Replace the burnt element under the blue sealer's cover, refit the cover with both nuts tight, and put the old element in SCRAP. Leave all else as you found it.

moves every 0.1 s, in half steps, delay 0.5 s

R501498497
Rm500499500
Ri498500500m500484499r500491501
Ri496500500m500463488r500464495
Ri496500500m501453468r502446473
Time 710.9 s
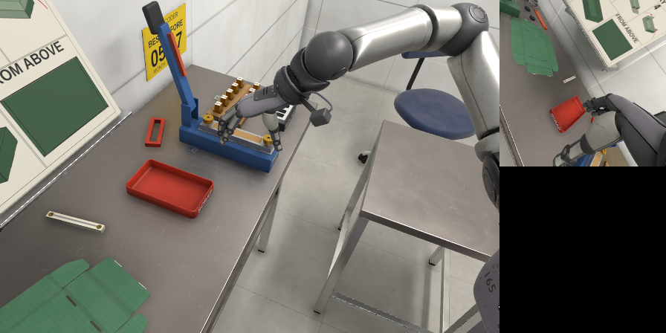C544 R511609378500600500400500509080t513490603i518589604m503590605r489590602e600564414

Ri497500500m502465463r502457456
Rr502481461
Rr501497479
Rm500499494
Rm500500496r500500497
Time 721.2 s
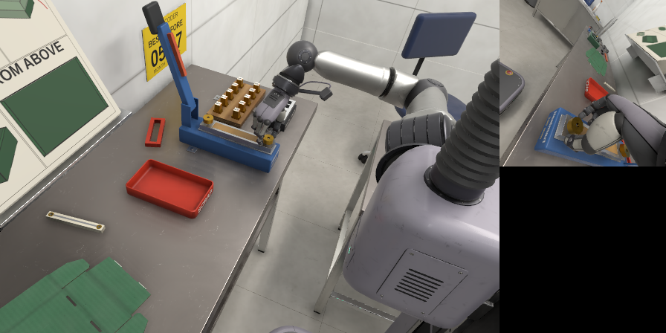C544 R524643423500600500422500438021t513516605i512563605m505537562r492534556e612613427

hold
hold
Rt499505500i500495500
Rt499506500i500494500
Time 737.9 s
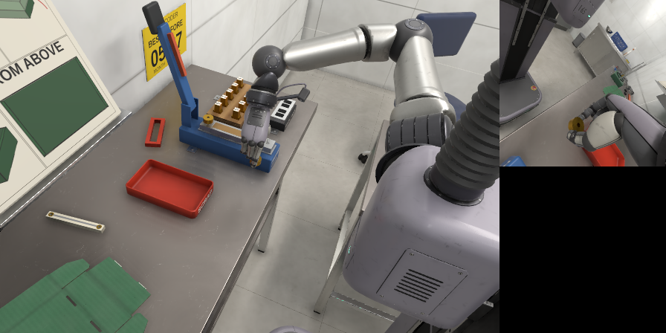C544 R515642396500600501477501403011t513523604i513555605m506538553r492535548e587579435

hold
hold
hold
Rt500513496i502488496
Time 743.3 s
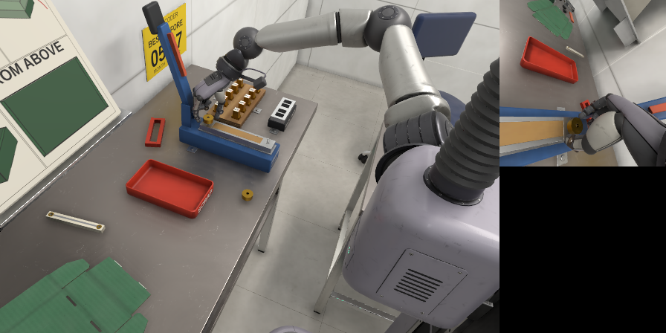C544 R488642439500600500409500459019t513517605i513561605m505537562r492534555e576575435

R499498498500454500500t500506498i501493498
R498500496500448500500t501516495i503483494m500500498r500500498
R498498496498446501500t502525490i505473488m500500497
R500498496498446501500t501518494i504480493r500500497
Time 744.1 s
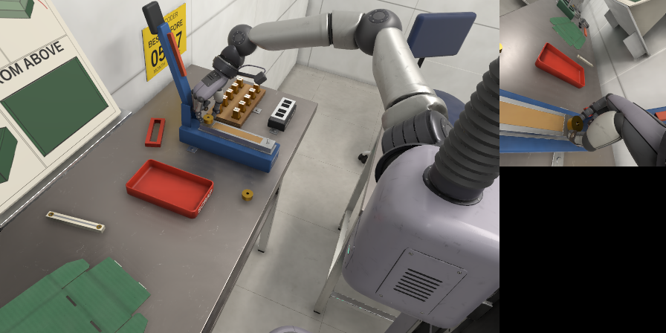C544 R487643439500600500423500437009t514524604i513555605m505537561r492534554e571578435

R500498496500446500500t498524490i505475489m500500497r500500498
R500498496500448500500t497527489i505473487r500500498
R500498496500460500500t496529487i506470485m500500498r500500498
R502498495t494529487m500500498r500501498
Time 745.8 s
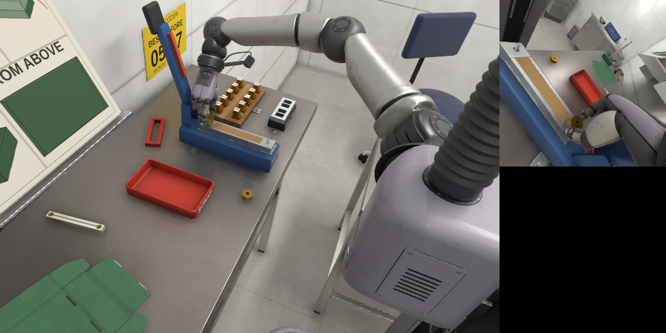C544 R487643439500600500473500404011t521523604i512555605m506538553r492535548e555582432

Rm500500505r500500504
Rt498500500i500501500m500499504r500500503
Rm500499503
Rt499500500
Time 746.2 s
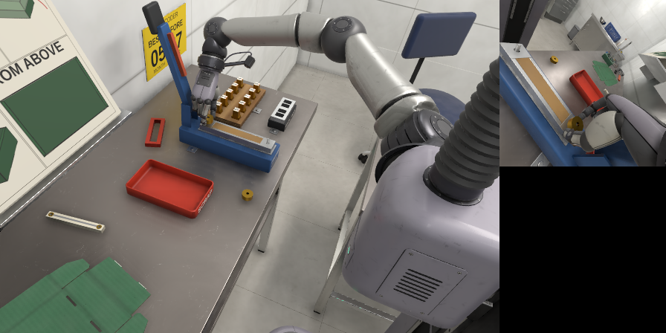C544 R487643438500600500473500404017t520519604i512560605m506537554r492534549e555582432

hold
R501496497500508500500m500500501
R501498497500544500500
R502498499500580500500
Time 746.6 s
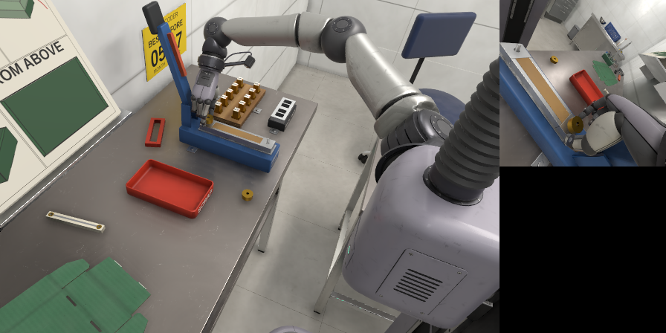C544 R487643439500600500472500404021t514516604i512563605m506536561r492534555e555582432

R502498499501578502500
R502496499
R499498498501524502500
R497498499500508500500
hold
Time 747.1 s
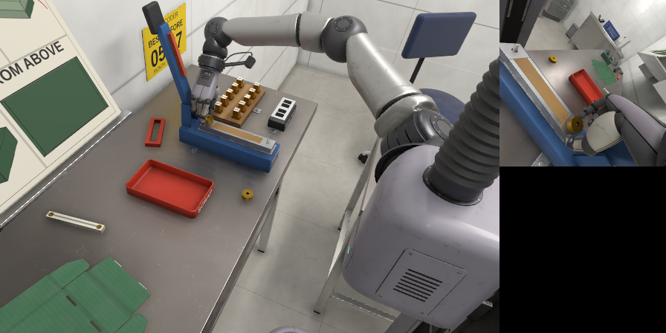C544 R487643439501600500463500407021t513516604i512563605m506536562r492534555e560580433

hold
hold
hold
Rt500504500i500496500
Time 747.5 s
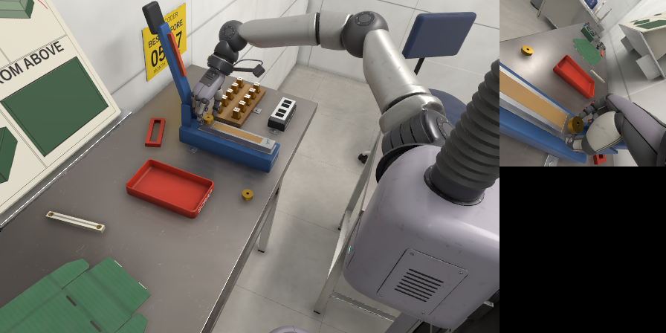C544 R487642439500600500438500421021t513516604i512563605m506536562r492534555e566579434

hold
Rt500504500i500496500
Rt499504500i500496500
Ri500496500
Rt500503500i500496500
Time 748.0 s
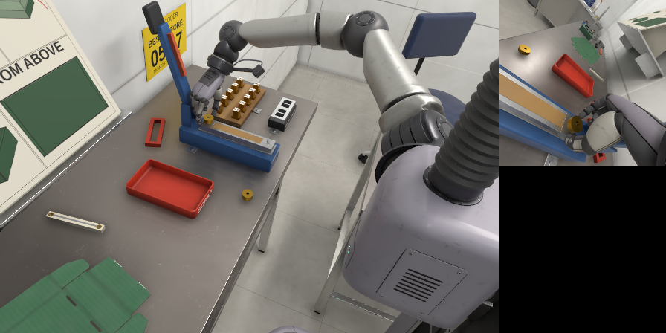C544 R487642439500600500437500422021t513516604i512563605m506536562r492534555e566579434

Rt500499500i500496500
Rt501500500i500499500
Rt501513497i502488497m500500499r500500499
Rt502525492i504477491m500500497r500500498
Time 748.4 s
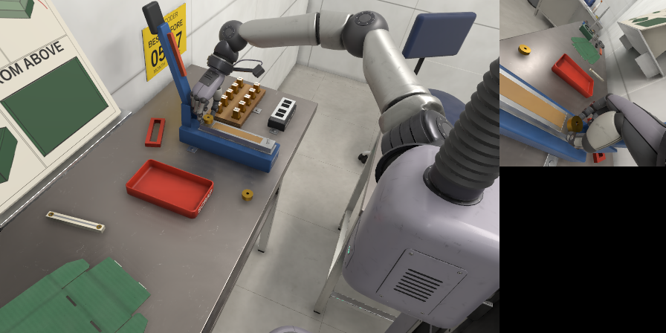C544 R487642439500600500437500422013t513521604i513558605m506536562r492534555e566579434

Rt504532486i506470485r500500497
Rm500500497
Rt503532486i506470485m500500497r500500498
R501498497r500500498
R501498497500492500500m500500497r500500498
R500498496500476500500
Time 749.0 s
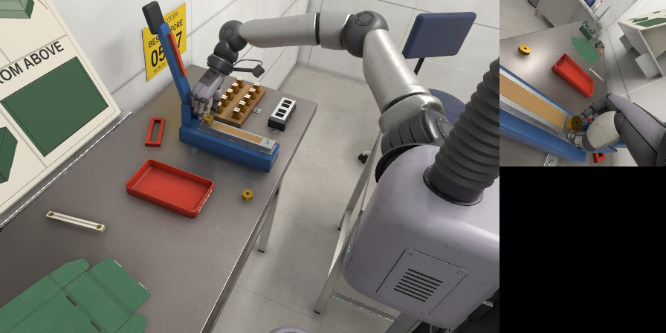C544 R487642439500600500437500422009t513524604i513554605m506536560r492534553e566579434

R500498496500462500500m500500497r500500498
R500498496500454500500
R500498496500450500500
R502498495500448500500m500501499r500501499
R501498493500446500500
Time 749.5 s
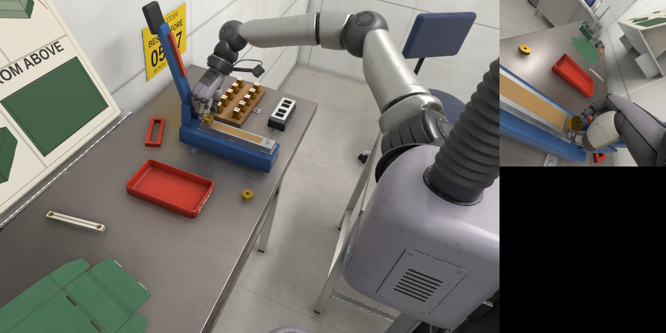C544 R487642439500600500439500421009t513524604i513554605m506536556r492534550e565579434

R503498492500446500500
R505498493499446498500
R510498493499448498500m500501499r500501499
R510498493499456498500
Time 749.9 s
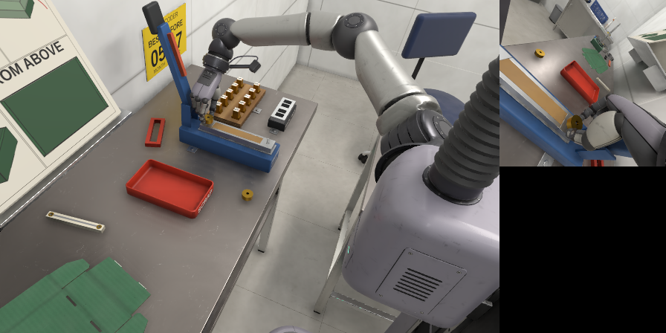C544 R487642439500600500455500411008t517524604i513554605m506536554r492534549e560580433

Rt509524488i506473485
R514496506500486500500t506512494r499501499
Ri505476487
R512498507502498499500t506512493i505475486
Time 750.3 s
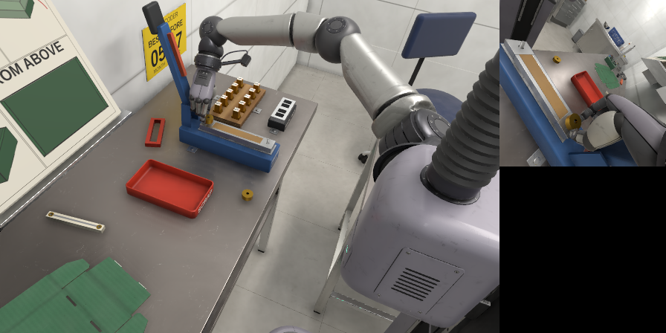C544 R486642439499600500482500402006t512526604i513552605m506537553r492535548e552582430

Rt507513493i506474485
Ri506473484
hold
Rt508513493i506473484
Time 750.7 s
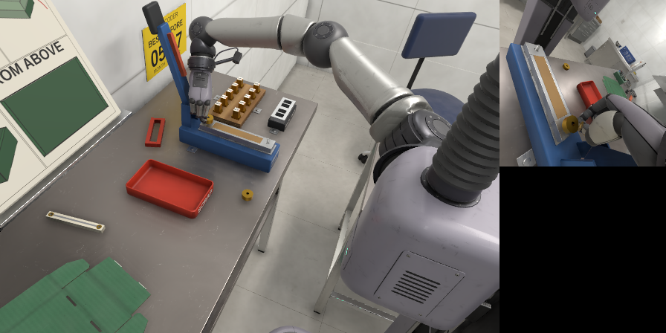C544 R485642437499600499501499400000t509545598i514545603m506538552r491536547e547583428

hold
R511490508t507508496i504479488m500500501r501500501
R509478505t506491503i501496497m500497504r501499504
R510474506t505475506i499514501m499498508r500498508
